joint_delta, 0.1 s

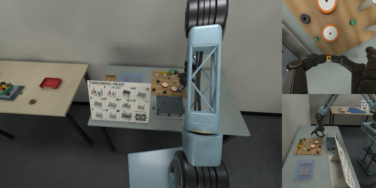R joints 7 45 -17 106 24 32 9, 667 -223 886, 0 0 -100, 66 -75 0, 10, tips 0 -19 157, 30 115 164, 0 14 159, -30 113 166. Torso joints 569. Base. Camera 15 194 1714, 61 -7 -79, -12 -99 0

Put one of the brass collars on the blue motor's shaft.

R452442457558510508584490t500505498i500492505m500491496r500492505 B500500500
